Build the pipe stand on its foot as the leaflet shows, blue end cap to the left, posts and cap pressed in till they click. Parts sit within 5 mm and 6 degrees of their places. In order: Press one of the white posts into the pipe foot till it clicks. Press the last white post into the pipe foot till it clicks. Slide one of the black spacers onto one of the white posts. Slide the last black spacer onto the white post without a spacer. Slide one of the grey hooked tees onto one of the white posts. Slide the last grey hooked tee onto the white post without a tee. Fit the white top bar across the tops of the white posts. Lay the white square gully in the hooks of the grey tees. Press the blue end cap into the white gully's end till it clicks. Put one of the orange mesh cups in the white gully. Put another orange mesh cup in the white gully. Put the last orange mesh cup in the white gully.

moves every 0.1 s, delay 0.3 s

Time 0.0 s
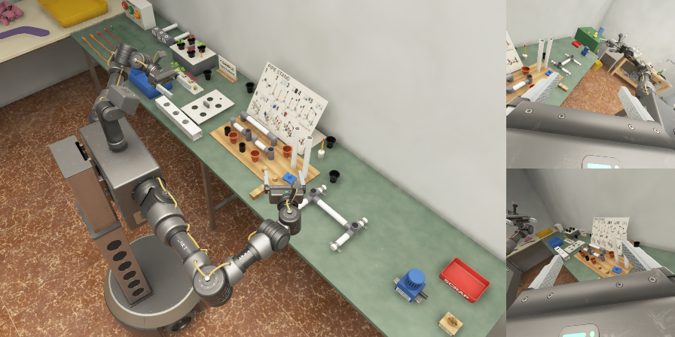C550 R528782482495511599600507505110e472787378 L430766575578525442449472419110e350785659

hold
R500498500 L500499500
R500495500e500495500 L500495500e500495500
R500490500e500489500 L500490500e500490500
R500485500e500483500 L499485500e500484500
R499481500e500480500 L499481500e500481500
R499476500e500477500 L500476500e500476500
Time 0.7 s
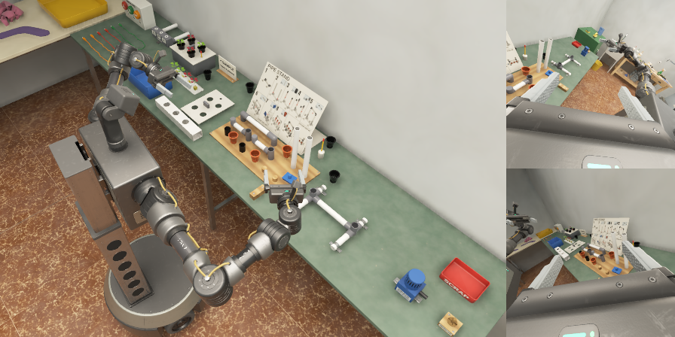C550 R528780482495511599600507505110e472786379 L431765576578525442449472419110e351784659

R500472500e500476500 L500472500e501473499
R500472500e501478501 L500473499e501474499
R500478500e501482500 L500478500e501479500
R500479500e500481500 L500478500e501479500
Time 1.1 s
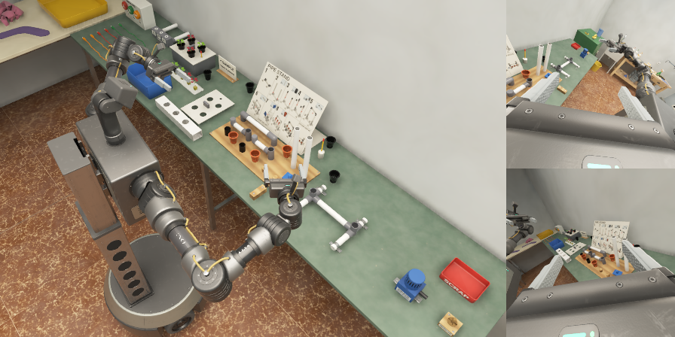C550 R528772482495511599600507505110e472779378 L430756576578525442449472419110e351776659

R500478500e500479500 L500479500e500479500
R500480500e500479500 L500479500e500479500
R500480500e500479500 L499481500e499481500
R500481500e500481500 L499480500e500481500
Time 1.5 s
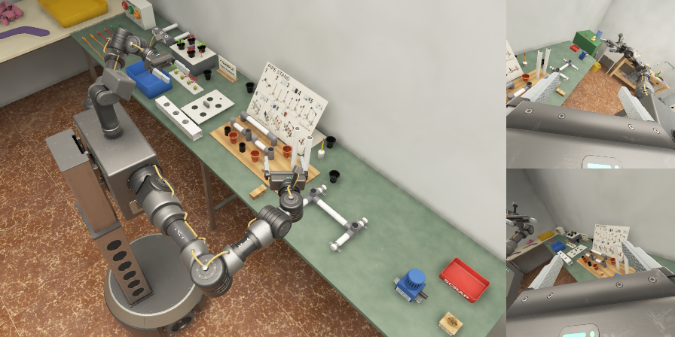C550 R528762482495511599600507505110e472770379 L431746575578525442449472419110e351767659

R500482500e500482500 L500482500e500482500
R500481500e500482500 L500481500e500481500
R500482500e500481500 L500483500e500483500
R500483500e500482500 L500483501e500483500
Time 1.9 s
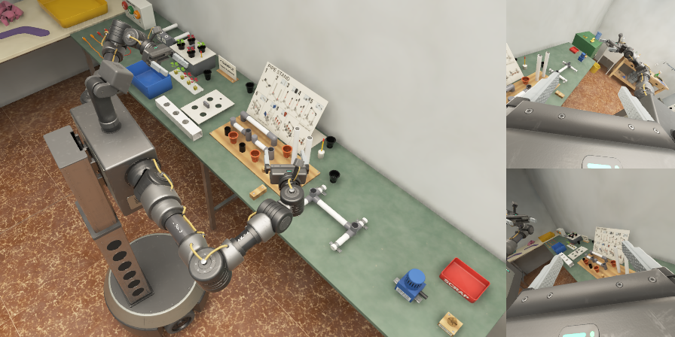C550 R528754482495511599600507505110e472762379 L430738575578525442449472419110e351759659

R500481500e500480500 L500481501e500481500
R500478500e500479500 L500478500e500478500
R500479500e500479500 L500479500e500479500
R499479500e500479500 L500479500e500479500
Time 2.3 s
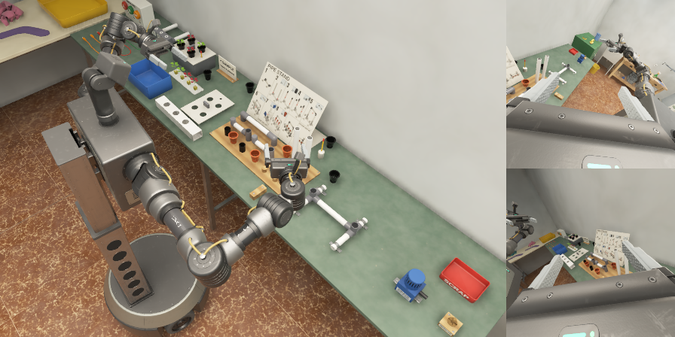C550 R528745482495511599600507505110e472752379 L430730576578525442449472419110e351749659

R500477500e500478500 L500478500e500478500
R500478500e500478500 L499478500e500478500
R500479500e500478500 L499479500e500478500
R499477500e500477500 L500477500e500477500
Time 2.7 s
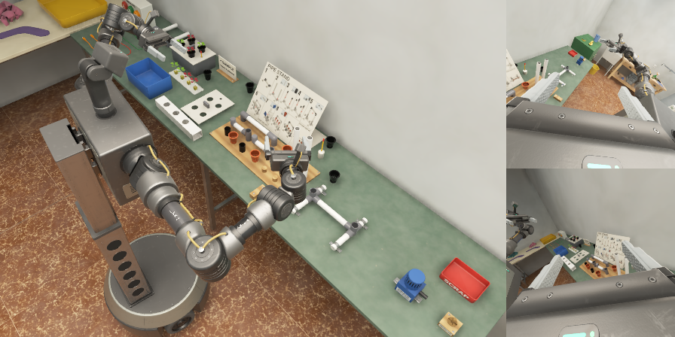C550 R528738482495511599600507505110e472746379 L431722576578525442449472419110e351743659

R500476500e500476500 L500476500e500476500
R500478500e499475500 L500478500e499477500
R500481500e499476500 L500481500e499480500
R499486500e499480499 L500486500e498484500
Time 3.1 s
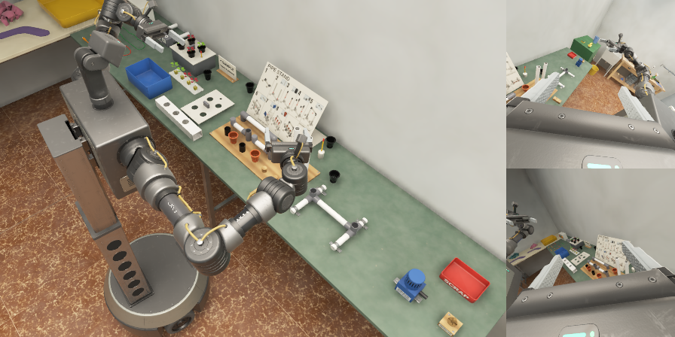C550 R528728482495511599600507505110e472737379 L430713576578525442449472419110e351733659

R500490500e499486499 L500490500
hold
hold
hold
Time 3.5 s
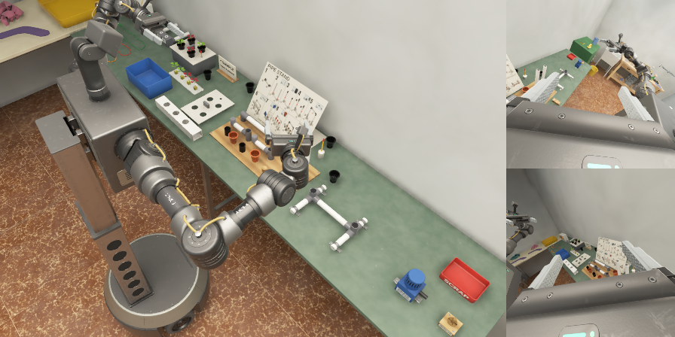C550 R528721482495511599600507505110e472727378 L431706576578525442449472419110e351725659

hold
hold
R499499500
B500500496
B500500488
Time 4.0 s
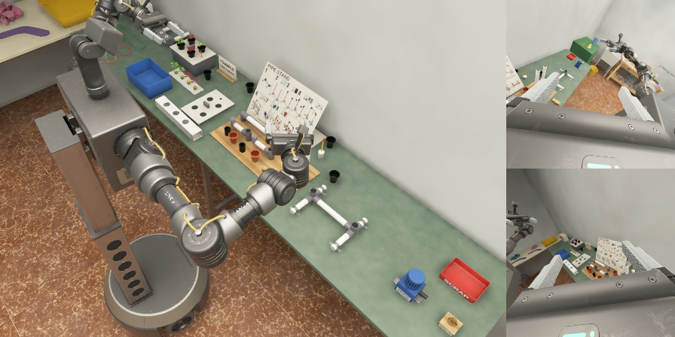C550 R528721482495511599600507505110e472726378 L431706576578525442449472419110e350724659

B500500478
B500500469
R500500498 B500500461
R500500498 L500499498 B500500453
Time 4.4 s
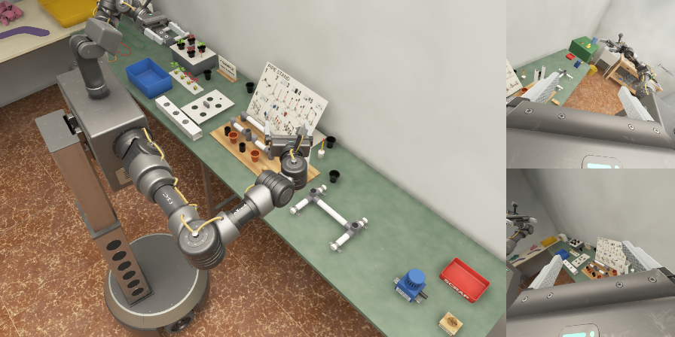C550 R527721479497511599600507503110e470726377 L432706575577525441447472420110e352724659

B500500446
R500499499 B500500439
L500500499 B500500434
B500500428
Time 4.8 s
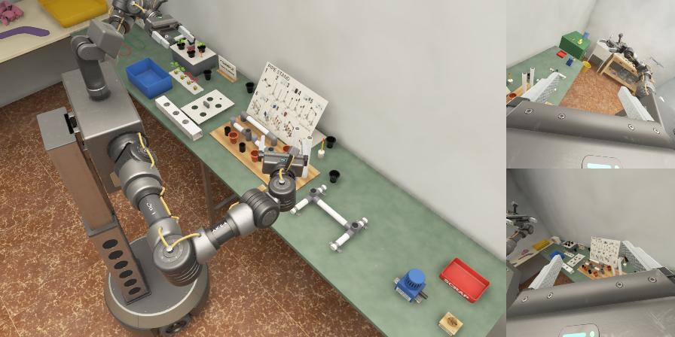C550 R523721457511511599599507488110e451726363 L442705564568525431437472428110e376724660

R499500499 B500500425
R499500499 B500500421
B500500417
B500500415
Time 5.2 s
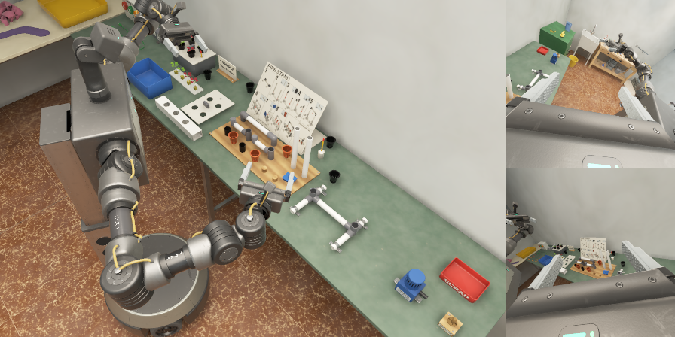C550 R512721430528511595596507471110e429725353 L452706550554525420425472440110e400724657

B500500414
B500500415
B500500415
B500500418
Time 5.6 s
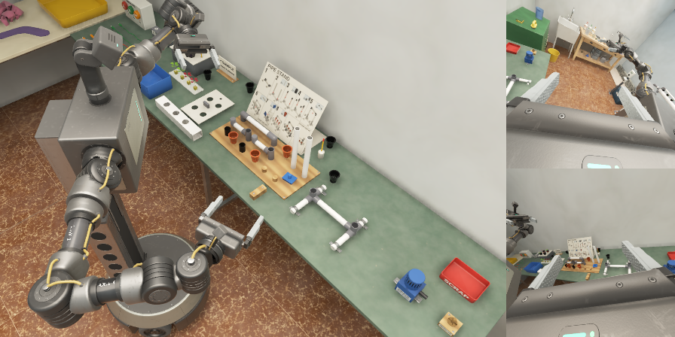C550 R491721397550511586586507449110e392725343 L461705529533525409413472460110e436724645

B500500421
B500500424
B500500429
B500500435
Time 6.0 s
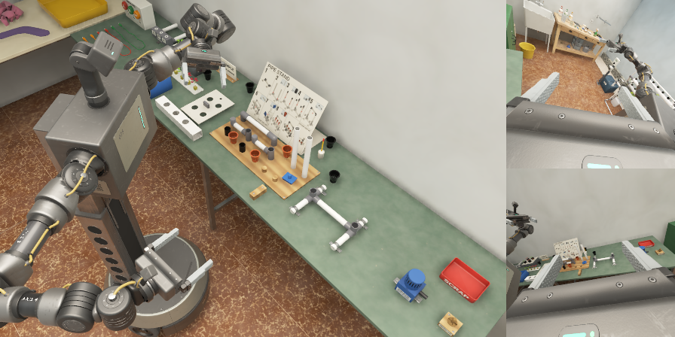C550 R462721371569511571571507430110e353725342 L465705506510525404406472482110e469724624

B500500441
B500500447
B500500455
B500500464
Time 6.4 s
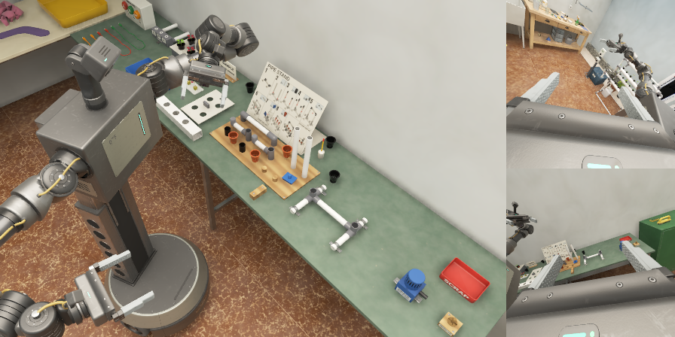C550 R434721355582511556555507417110e320725349 L464705486491525404404472502110e493724601

R501500501 L501500501 B500500472
R502499501 B500500480
L501500502 B500500490
R502500501 B503500497
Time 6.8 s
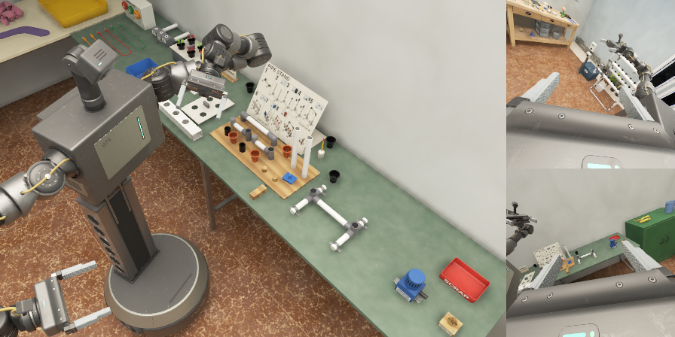C550 R415721348589511545545507411110e299725357 L461705474479525406405472514110e505724583

B510500498
B522500495
B534500491
B544500489
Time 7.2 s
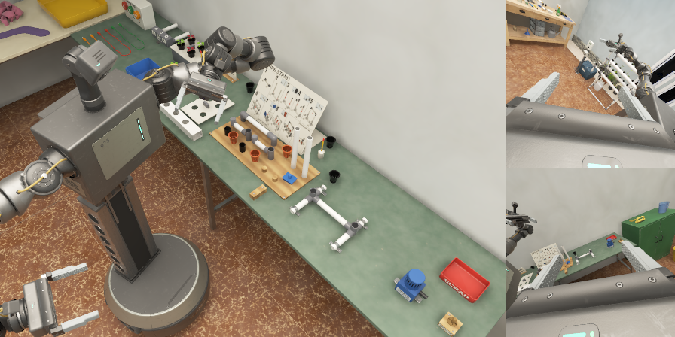C550 R412721346590511542542507409110e294726359 L461705472476525406405472516110e508724578

B553499486
R503501498 B560499484
B565499483
B567499484
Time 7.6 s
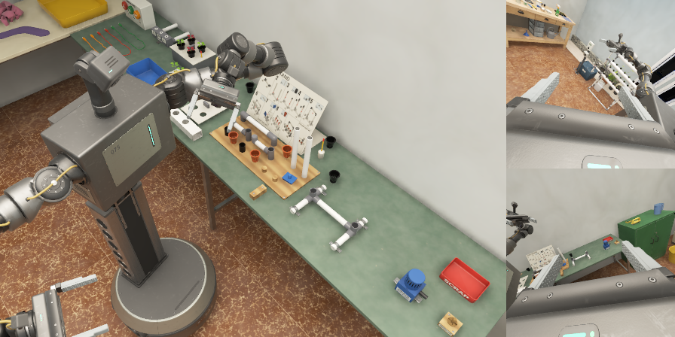C550 R420721337591511540540507408110e302726353 L473705461474525407406472519110e520724568

B567499483
B567499483
B564499484
B556499486
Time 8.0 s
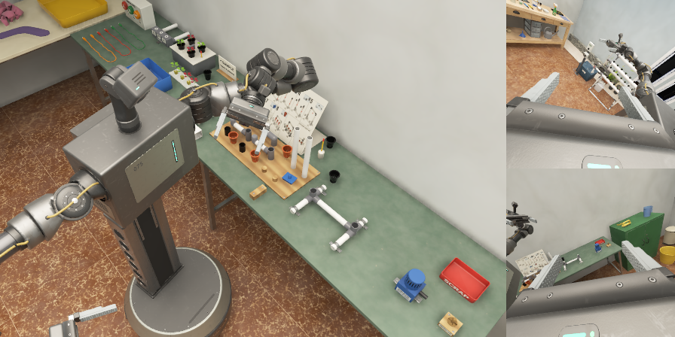C550 R435721319593511536535507407110e317726342 L493705440469525408407472524110e545724545

B549499488
B538499491
B528500494
B517500497
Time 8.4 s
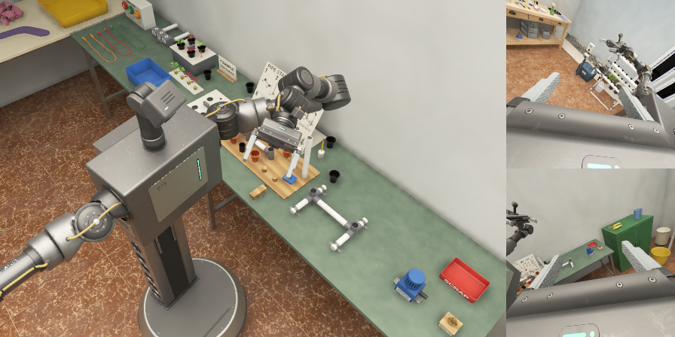C550 R448721301594511531531507405110e331726329 L512706419465525410408471528110e569724522

B506500500
B500500507
B499500518
B500500530
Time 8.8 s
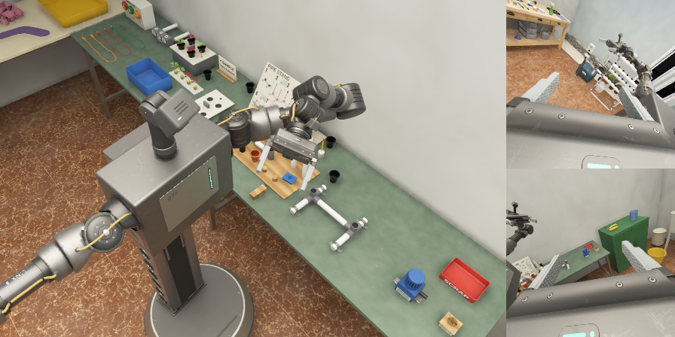C550 R453721293595511530529507405110e338726323 L519706411463525410409471529110e579724510

R503500500 B501500540
L504501500 B501500550
R504501500 B501500558
B502500566
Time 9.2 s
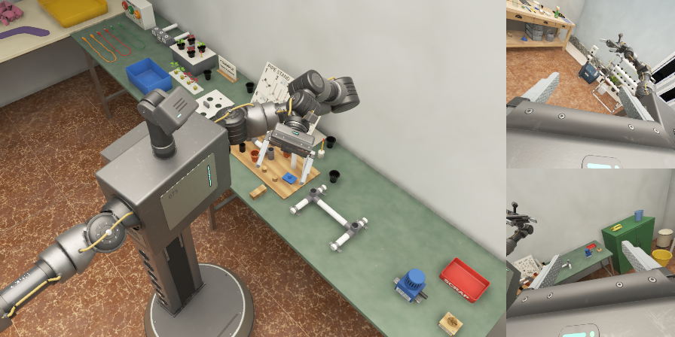C550 R461720296593511535535507407110e344726319 L520705417469525408407472524110e577724517

B502500572
R500499502 B501500578
L501500501 B501500580
B502500583
